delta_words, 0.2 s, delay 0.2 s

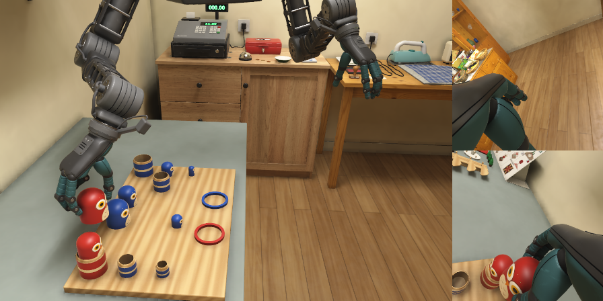R -273 438 604, 1 100 1, -72 1 -70, 52, tips 15 12 124, 24 79 125, 6 79 125, -10 42 57. L 350 301 949, 0 100 0, -52 0 85, 96, tips 15 12 123, 21 -106 124, 4 -106 125, -13 -107 122. Base. Camera 1405, 1 47 89, 100 -1 0

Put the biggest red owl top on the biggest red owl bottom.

R left 3 down 6 near 45 tipaway 0 close 15t501515498i499491499m500493499r499501499 L right 0 B500500500
